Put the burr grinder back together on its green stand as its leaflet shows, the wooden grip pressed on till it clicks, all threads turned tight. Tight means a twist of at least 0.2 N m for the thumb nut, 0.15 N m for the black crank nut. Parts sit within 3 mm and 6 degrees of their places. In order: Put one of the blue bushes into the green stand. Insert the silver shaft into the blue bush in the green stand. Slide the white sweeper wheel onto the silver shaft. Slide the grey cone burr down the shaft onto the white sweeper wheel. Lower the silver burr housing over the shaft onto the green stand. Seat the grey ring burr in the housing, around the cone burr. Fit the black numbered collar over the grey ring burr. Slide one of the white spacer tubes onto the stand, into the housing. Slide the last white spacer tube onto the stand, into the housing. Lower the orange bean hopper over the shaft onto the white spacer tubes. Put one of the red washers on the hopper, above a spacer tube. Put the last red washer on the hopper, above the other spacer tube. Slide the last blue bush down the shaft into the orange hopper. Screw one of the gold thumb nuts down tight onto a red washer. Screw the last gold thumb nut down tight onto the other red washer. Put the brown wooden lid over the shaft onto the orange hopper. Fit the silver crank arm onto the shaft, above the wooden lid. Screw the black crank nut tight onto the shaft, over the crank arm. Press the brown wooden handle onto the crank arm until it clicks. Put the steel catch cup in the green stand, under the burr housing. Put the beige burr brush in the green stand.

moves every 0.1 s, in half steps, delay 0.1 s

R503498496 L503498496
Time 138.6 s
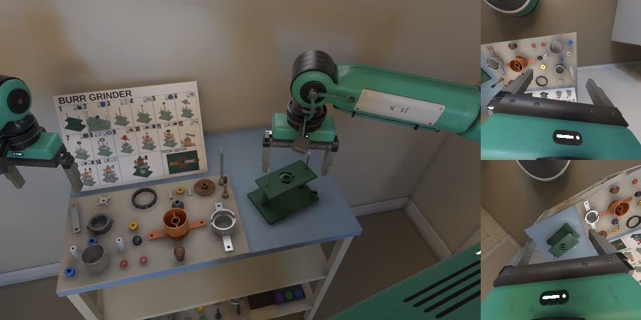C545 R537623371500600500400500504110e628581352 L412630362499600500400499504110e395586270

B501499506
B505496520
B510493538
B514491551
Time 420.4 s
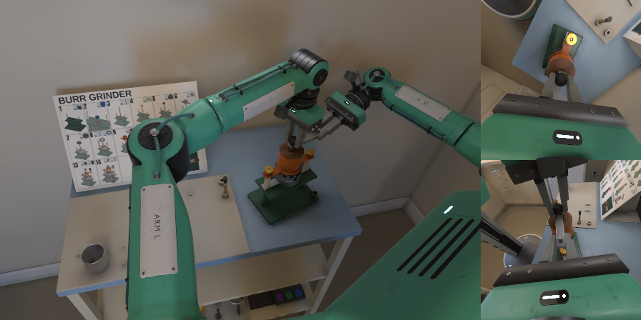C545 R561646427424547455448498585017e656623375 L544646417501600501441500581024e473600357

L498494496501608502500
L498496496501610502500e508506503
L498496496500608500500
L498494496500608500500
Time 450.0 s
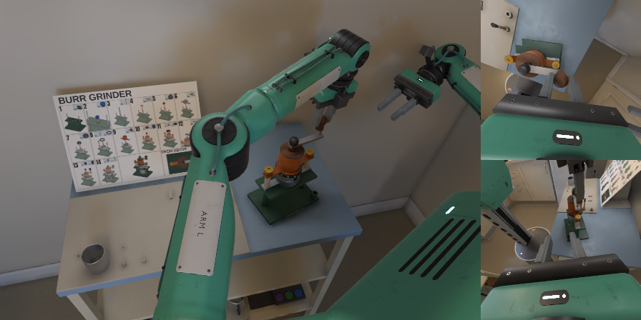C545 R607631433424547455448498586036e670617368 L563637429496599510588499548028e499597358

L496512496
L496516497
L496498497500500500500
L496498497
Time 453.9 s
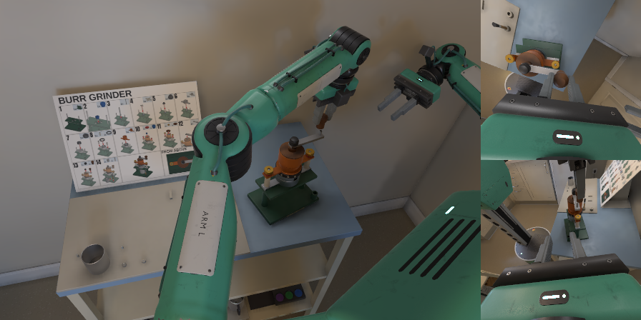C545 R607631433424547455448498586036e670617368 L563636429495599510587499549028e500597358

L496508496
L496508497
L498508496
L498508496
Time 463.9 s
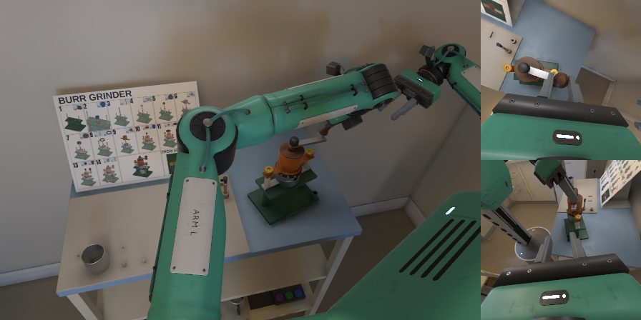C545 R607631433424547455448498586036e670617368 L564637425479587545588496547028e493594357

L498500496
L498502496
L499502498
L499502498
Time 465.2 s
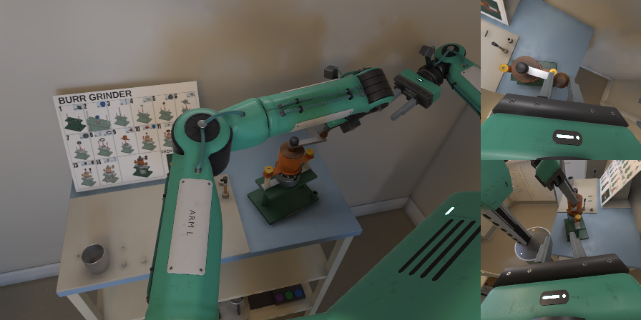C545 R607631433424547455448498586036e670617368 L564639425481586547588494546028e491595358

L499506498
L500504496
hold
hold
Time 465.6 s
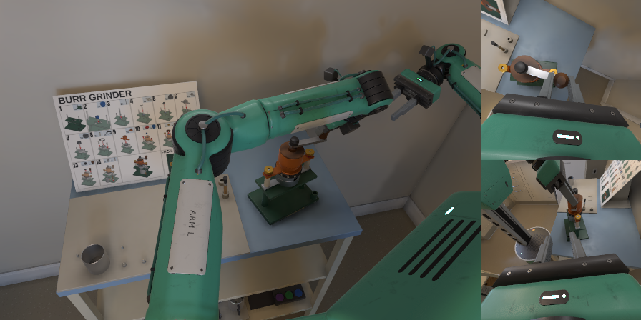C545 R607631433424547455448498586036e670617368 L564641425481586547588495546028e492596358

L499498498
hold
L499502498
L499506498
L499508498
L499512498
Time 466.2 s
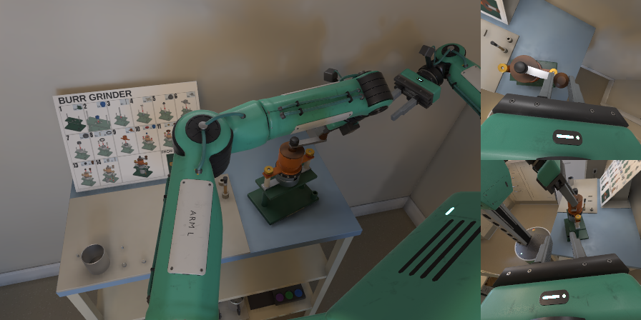C545 R607631433424547455448498586036e670617368 L564641425481586547588495546028e492596358

L499516498
L499520498
hold
hold
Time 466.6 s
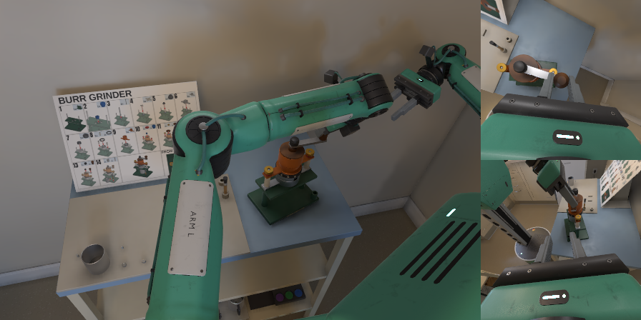C545 R607631433424547455448498586036e670617368 L565642425481586547588494546029e492596358

L497514499
L497510499
L497506499
L497502499
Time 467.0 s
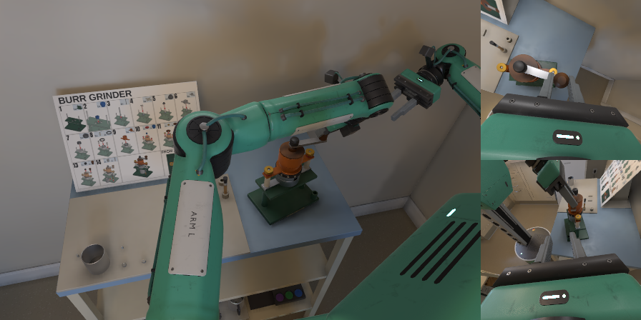C545 R607631433424547455448498586036e669617368 L565642425481586547589495546029e492597358

L497500499
L497496499
L496496497
hold
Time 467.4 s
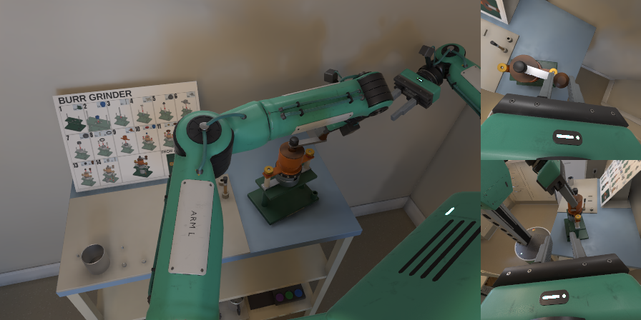C545 R607631433424547455448499586036e670617368 L565642425481586546588495546029e492596358

hold
L496496504502490499500
L492496511501482497500
L493498513501478497500
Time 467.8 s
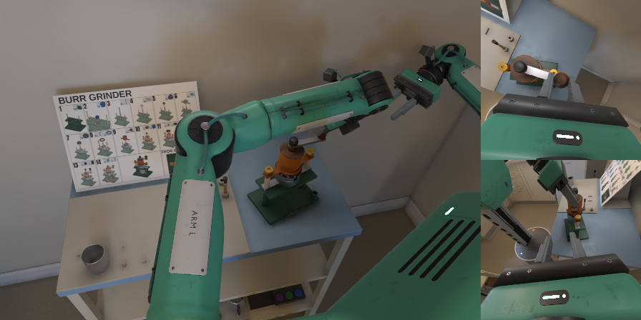C545 R607631433424547455448498586036e670617368 L564641426479587545586495551029e493596358

L491498513502478499500
L490498512502478499500
L491496509502482499500
L495496503502490499500
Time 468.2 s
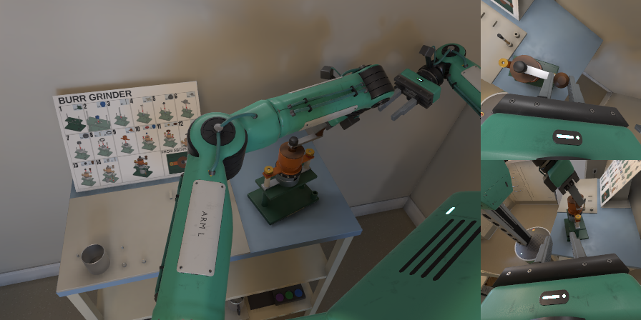C545 R607631433424547455448498586036e670617368 L562641429472587541576495564029e498597358

L496494497
hold
hold
hold
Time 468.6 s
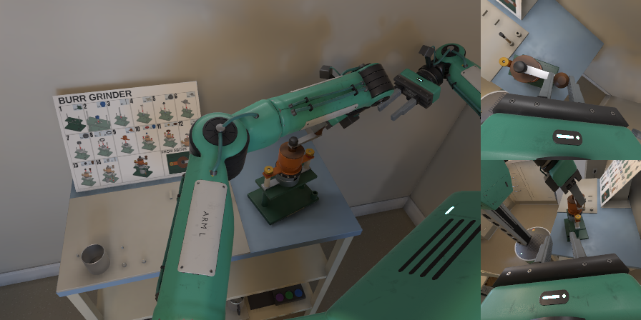C545 R607631433424547455448498586036e670617368 L562641430471587541575494566029e498597358

hold
L499498498
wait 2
L498498496500500500517
hold
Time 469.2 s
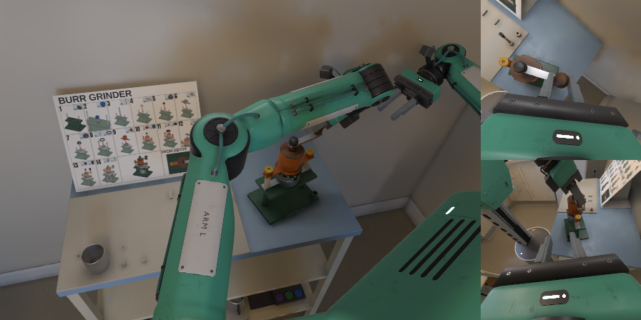C545 R607631433424547455448498586036e670617368 L562641430471587540575494566029e499597358

hold
hold
L498496496
L504480489
L511462481e512478492
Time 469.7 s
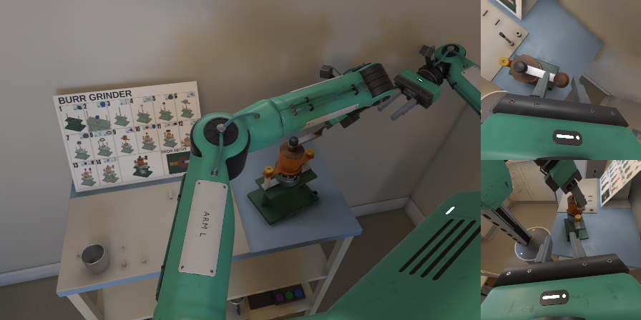C545 R607631433424547455448498586036e670617368 L562641430471587540575494566046e499597358

L512450478
L503448476
L470454472504502503500
L434470466505504506527
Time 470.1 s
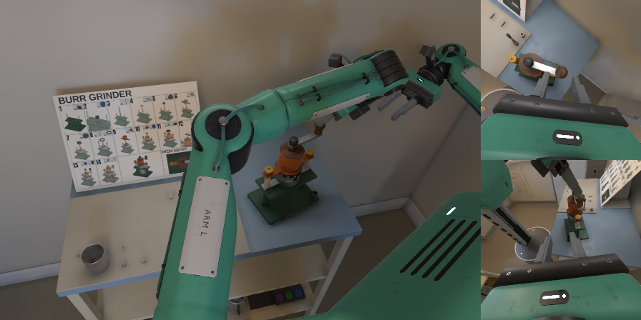C545 R607631433424547455448498586036e670617368 L564630425471586541575494566046e500591356

L406498460507506505500e398488498
L396526454508506507500e387500494
L393538453506506508500e389508489
L395542452506506508500e391514484
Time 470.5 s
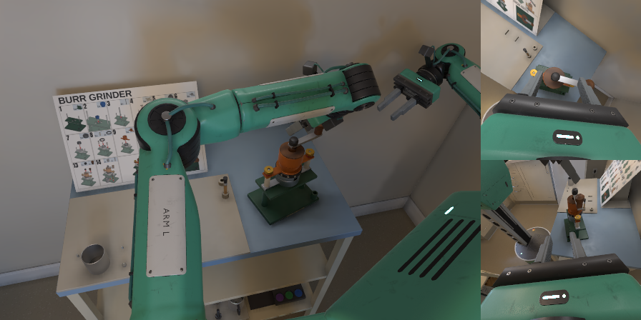C545 R606631433424547455448499586036e670617368 L544632416468582548578494562073e479588355

L392542451506506508500e392514476
L392542451508506507500
L393540453508506507500
L392542451506506508500
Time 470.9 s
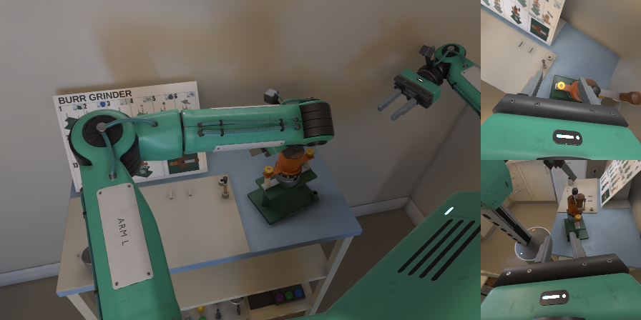C545 R607631433424547455448498586036e670617368 L522641406467577555581494558073e455590349

L394540450506506508500
L395540452508506507500
L395540452508506507500e406522438
L395540452508506507500e411522431
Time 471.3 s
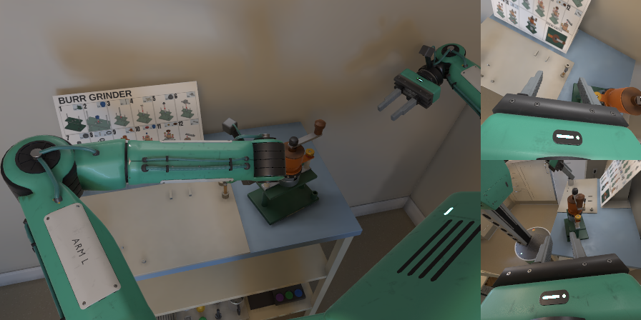C545 R607631433424547455448498586036e670617368 L499650396465571561585496553073e433595338

L398538453508506507500e412526424
L398540453510506506500e411532413
L398540453510506506500
L398538453510506506500
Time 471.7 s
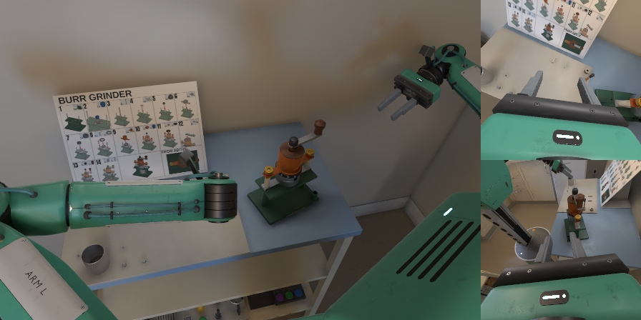C545 R607631433424547455448498586036e670617368 L476659385465565568587497549073e413601320

L398538453510506506500
L398538453509506504500
L398538453509506504500
L398538453510506506500
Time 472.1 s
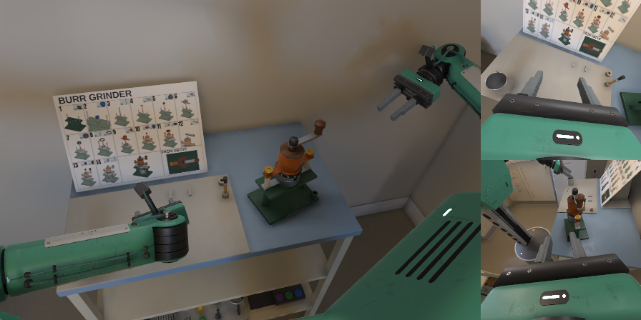C545 R606631433424547455448499586036e670617368 L454667375466558574590497544073e397610293

L400538454510506506500
L400538454512506505500
L398538453511506504500
L403536455509506504500
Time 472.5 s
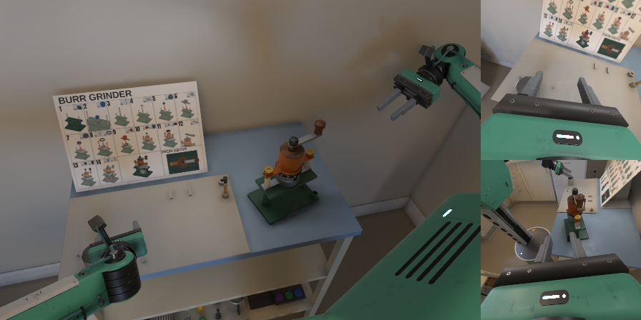C545 R606631433424547455448499586036e669617368 L432676364467551579592498540073e391620258

L426528466506506504500
L450520476505504502500
L476508488
hold
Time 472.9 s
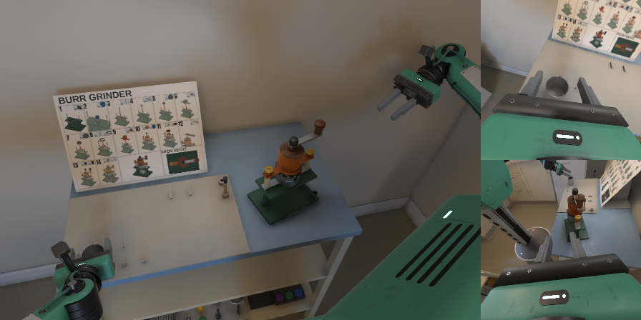C545 R606631433424548455448498586036e669617368 L417682358468546583593499536073e395623236

hold
hold
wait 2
L503498501501500502500
hold
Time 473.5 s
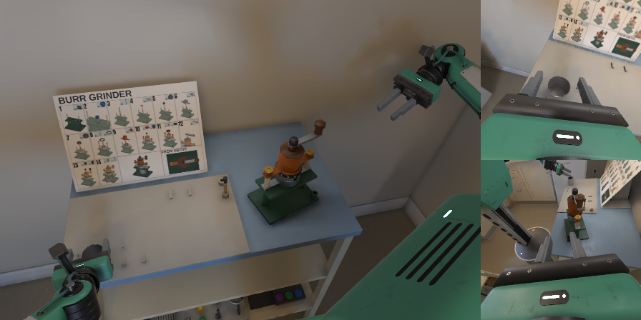C545 R606631433424548455448499586036e669617368 L417682357468546583593499536073e395623234

L502498499
hold
hold
L500522500
L500548500
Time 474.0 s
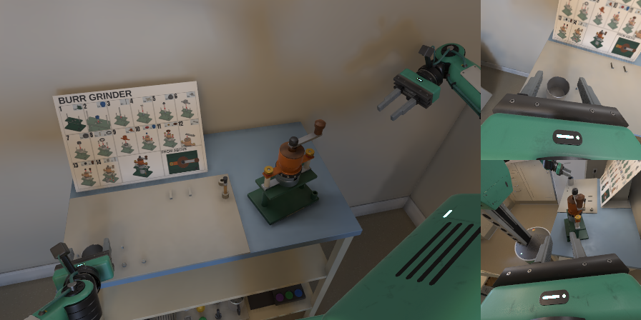C545 R606631433424548455448498586036e669617368 L417682358468546583593499536073e395623235

L500562500
L500564500
L502554499
L501538497
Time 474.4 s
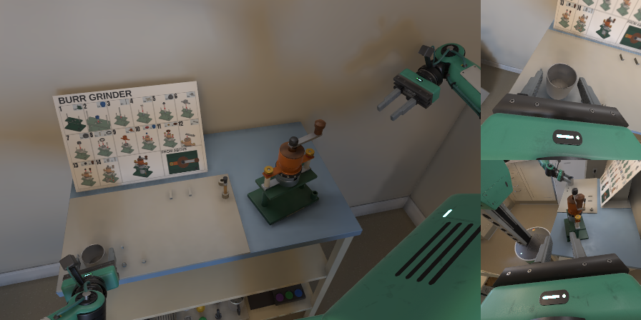C545 R606631433424548455448499586036e669617368 L417696358468546583593499536073e393623243

L501518497
L501504497
hold
L501498497500500500460
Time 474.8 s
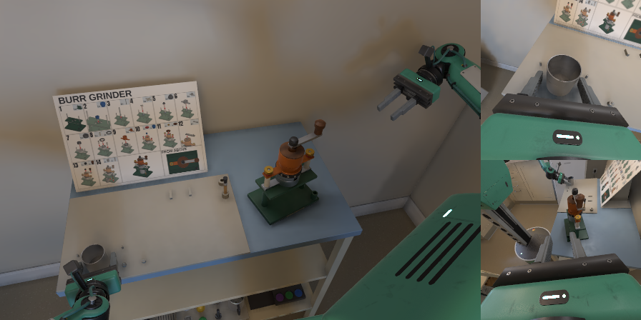C545 R606631433424548455448498586036e669617368 L417700358468546583593499536073e392624247

L502498499500500500460
L502498499500500500460
L500498500500500500490
L499498498500500500490
L501498497500500500490
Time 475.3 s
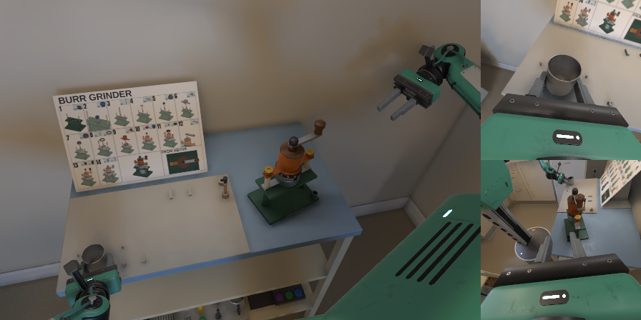C545 R606631433424547455448499586036e669617368 L417700358468546583593499536055e392624248

hold
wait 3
L505480493
L515464486
L548460480
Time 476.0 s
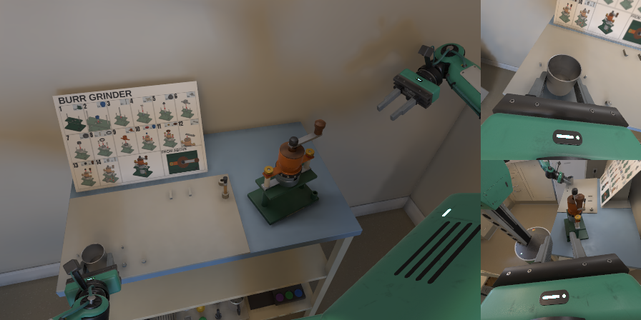C545 R606631434424547455448499586036e669617368 L418697357468546583593499536055e392623246

L585468482
L608480501500498500500
L616490524e500524646
L618496534500498500500
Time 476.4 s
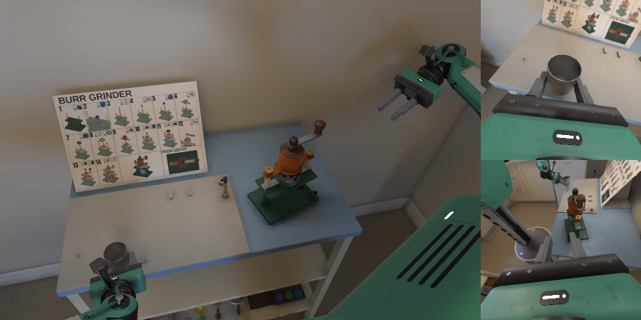C545 R606631433424548455448498586036e669617368 L437692357468546583593499537055e392624254

L620496533
L620492533e548538675
L619494532500498500500
L620494533
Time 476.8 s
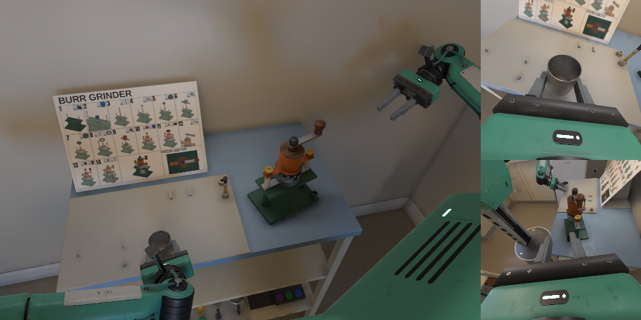C545 R606631433424548455448499586036e669617368 L463691365467546582592499538055e396632290

L619494532500498500500
L619494532
L619494532e608538611
L617494532503498501500e613534600
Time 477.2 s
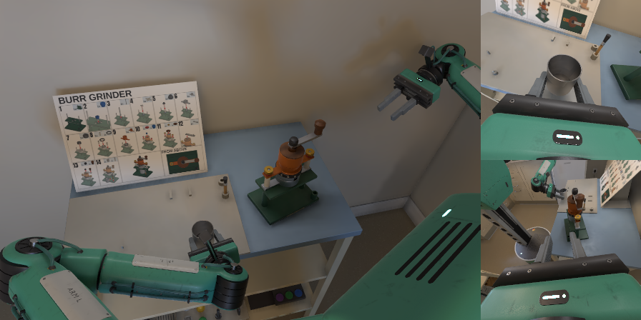C545 R606631433424547455448499586036e670617368 L489691373466547581592499540055e415642322

L617492532e618532586
L617494532e615528572
L617494532e616522560
L616494531499500498500e615518549
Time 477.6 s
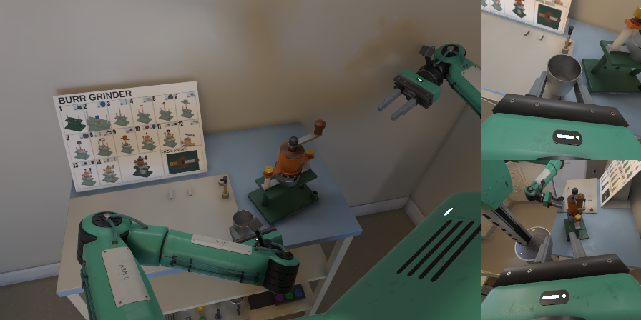C545 R607631433424547455448499586036e670617368 L515690381464546581591499541055e440649342

L616494531501498497500e617510544
L616494531e621498540
L616494535500500500500
L605508543500500500500
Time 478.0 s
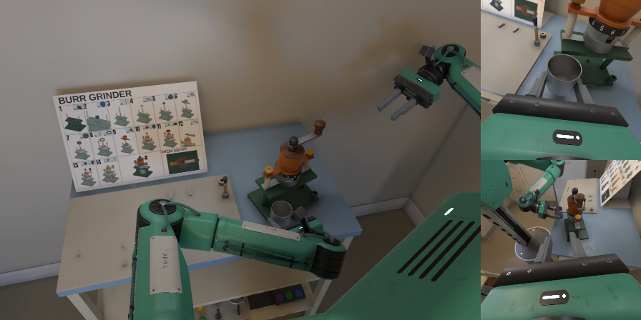C545 R607631433424547455448498586036e670617368 L541689389463546581591498542055e466651352

L583526550
L540534545
L504534534
L491522518
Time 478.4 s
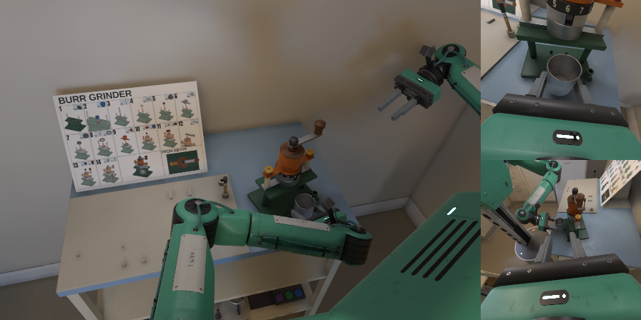C545 R607631434424547455448498586036e670617368 L555695400463546580590499543055e484653355

L493508504
hold
hold
hold
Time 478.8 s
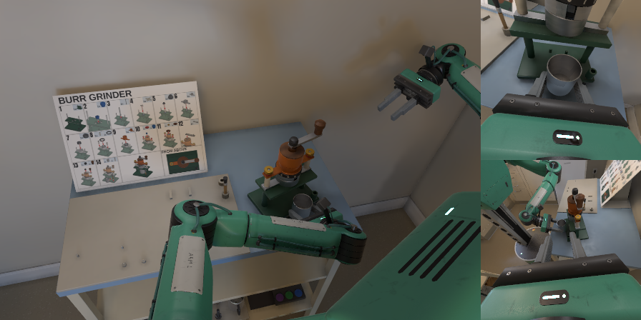C545 R607631433424547455448498586036e670617368 L554697401463547581591499542055e484654354

hold
L496498497
L496498497
L496498497500498500500
hold
